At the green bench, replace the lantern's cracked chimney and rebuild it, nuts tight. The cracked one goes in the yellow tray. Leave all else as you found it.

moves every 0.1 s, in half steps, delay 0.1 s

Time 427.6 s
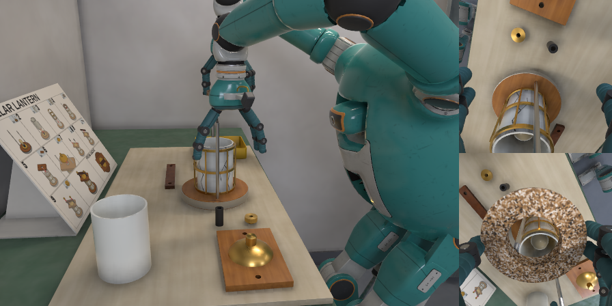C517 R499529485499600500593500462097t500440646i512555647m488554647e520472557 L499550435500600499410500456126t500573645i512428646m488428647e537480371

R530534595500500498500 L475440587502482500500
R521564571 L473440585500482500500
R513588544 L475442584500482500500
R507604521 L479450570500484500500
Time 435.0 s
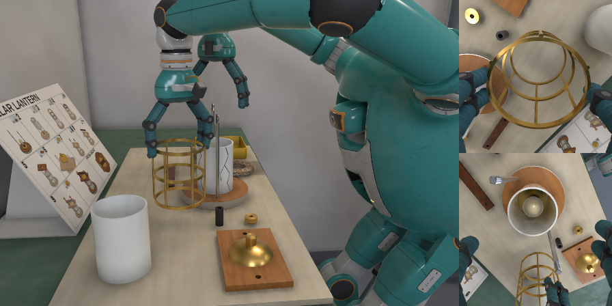C517 R491531458500600500593500462120t500431646i512568647m488567647e513474530 L475555418500600500420500439094t500559646i512447647m488448647e534487372

L500556500
L500534500
L500522500
hold
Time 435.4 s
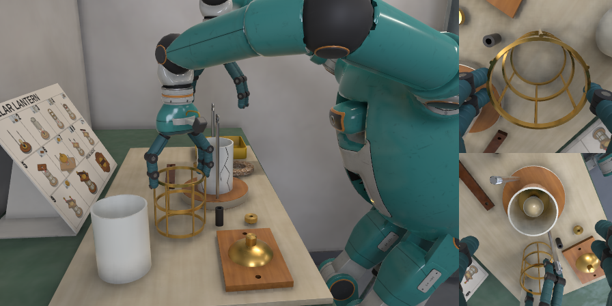C517 R491531458500600500593500462120t500431646i512568647m488567647e513474530 L475564418500600500420500439094t500559646i512447647m488448647e533491372

L502502500
hold
hold
R500522500 L500500500t500485501i500512500m500510500
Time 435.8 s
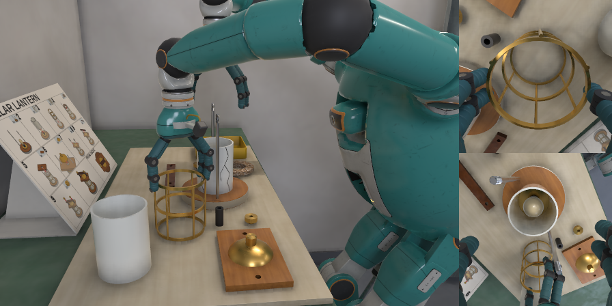C517 R491531458500600500593500462120t500431646i512568647m488567647e513474530 L475564418500600500420500439094t500559646i512447647m488448647e533491371

R500546500 L500498500t500495501i500504500m500504500
R500562500 Lt500501500i500499500m500499500
R500566500 Lt500502500i500498500m500498500
R502570500 Lt500503500i500497500m500497500
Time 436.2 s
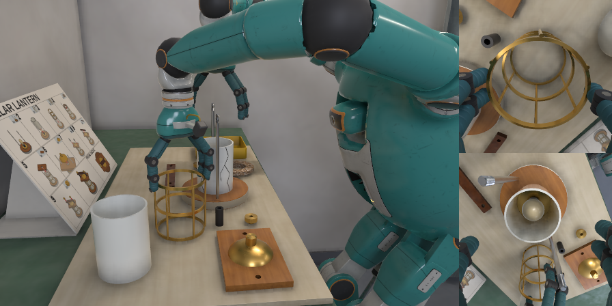C517 R491543458500600500593500462120t500431646i512568647m488567647e511479530 L475564418500600500420500439098t500562645i512446647m488446647e533491371

R502570500 Lt500504500i500496500m500496500
R500564500 Lt500510499i500487500m500488500
R500556500 Lm500488500
R500540500 Lt500503500
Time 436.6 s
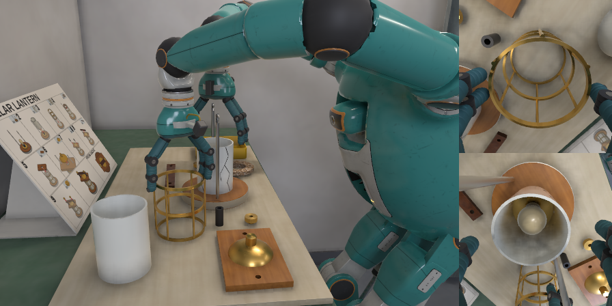C517 R491555458500600500593500462120t500431646i512568647m488567647e508485530 L475564418500600500420500439114t500569645i512437647m488438647e533491371

R500524500
hold
hold
R500500500
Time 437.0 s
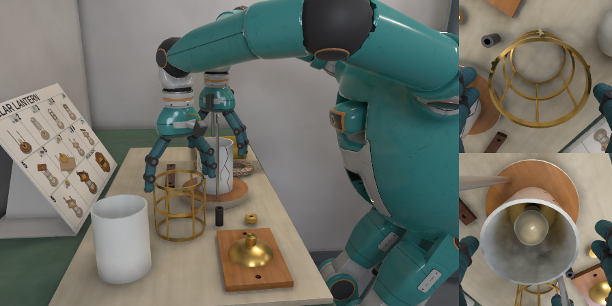C517 R491560458500600500593500462119t500431646i512568647m488567647e507487530 L475564418500600500420500439120t500570645i512432647m488432647e533491371

hold
Rt500504500i500496500m500497500
Rt500512500i500489500m500489500
Ri500489500
Rt500509499i500489499m500490499
Rt500505500i500489500m500490500
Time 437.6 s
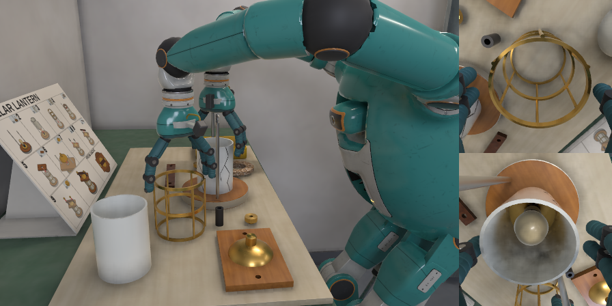C517 R491560458500600500593500462097t500442646i512556647m488556647e507487530 L475564418500600500420500439120t500570645i512432647m488432647e533491371

Rt500492500i500488500m500489500
Rt500496501i500500501m500501500
Rt500505501i500495500m500495500
Rt500520501i500490500m500490500
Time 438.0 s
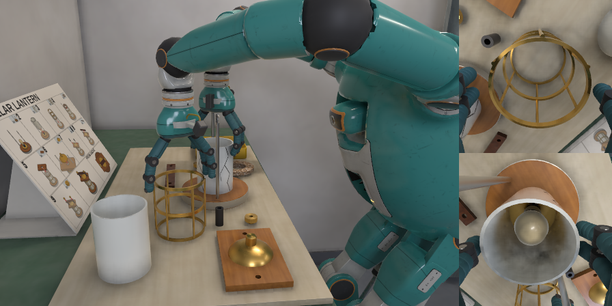C517 R491560458500600500593500462093t500439646i512549647m488550647e507487530 L475564418500600500420500439120t500570645i512432647m488432647e533491371

Rt500505499i500498499m500498499
Rt500503500i500499500m500500499
Rt500510500i500493500m500494500 L500500500
Rt500518500i500487499m500488500
Rt500521500i500485499m500486500
Rt500522499i500482498m500484499
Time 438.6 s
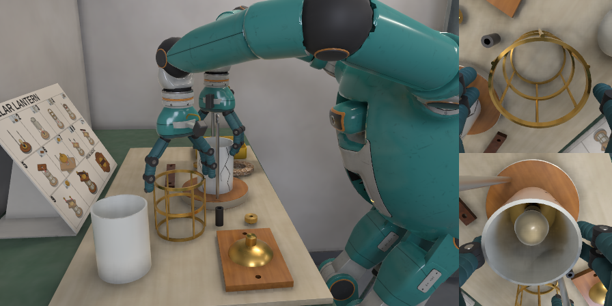C517 R491560458500600500593500462084t500446645i512546647m488546647e507487530 L475564418500600500420500439120t500570645i512432647m488432647e533491371

Rt500522499m500484499
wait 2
R500488500 L500474500
R500472500 L498448498
R500444500 L492436487
R500424500 L485444472
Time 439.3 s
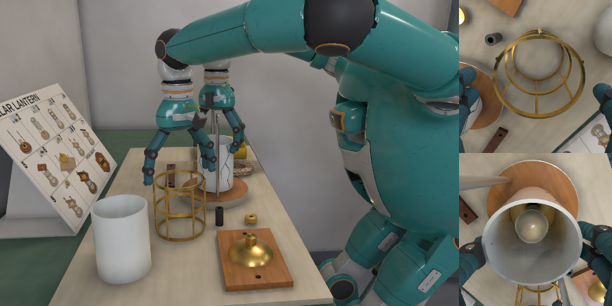C517 R491554458500600500593500462084t500446645i512546647m488546647e508484530 L474555417500600500420500439120t500570645i512432647m488432647e534488371

R498410500 L472466452
R502408500 L460492434
R516418504 L454510421
R535436511 L452514417
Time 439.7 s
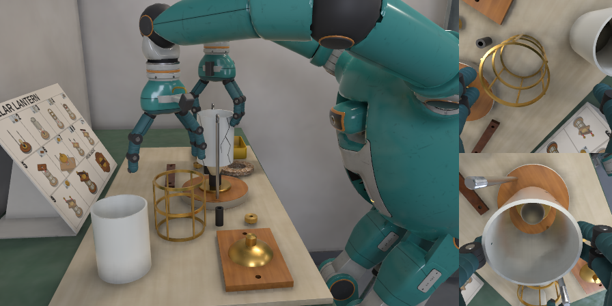C517 R492537459500600500593500462084t500446645i512546647m488546647e512476531 L468551406500600501420501439120t500570645i512432647m488432647e534489371

R555456529 L452516417
R564474551e523468557 L453514423
R549490575 L462512435
R527500592 L474510454
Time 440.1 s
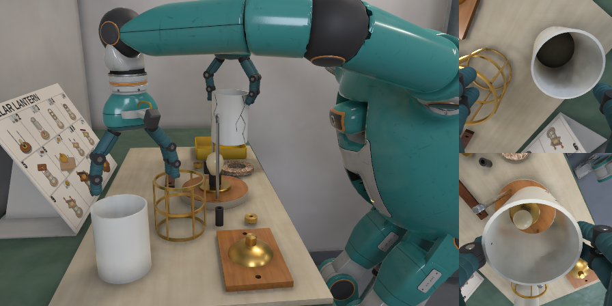C517 R503529466500600500593500463084t500446645i512547647m488546647e516470543 L457554389501600501420501440120t500570645i512432647m488432647e530495374

R502512597 L485504476
R488522597
R482530596
R480530596
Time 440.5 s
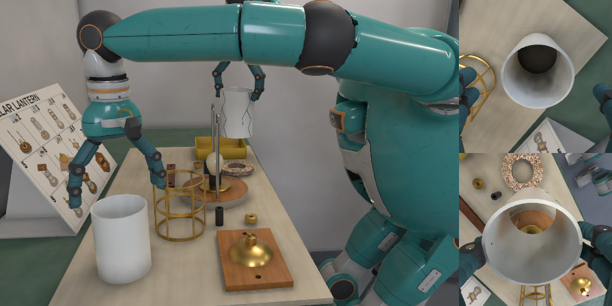C517 R503533490500600499593500462084t500446645i512547647m488546647e521475563 L455555384500600500420500440120t500570645i512432647m488432647e529497375

R480530596 L500500500
R480528594e539522572
R480528594e544518566
R480528594
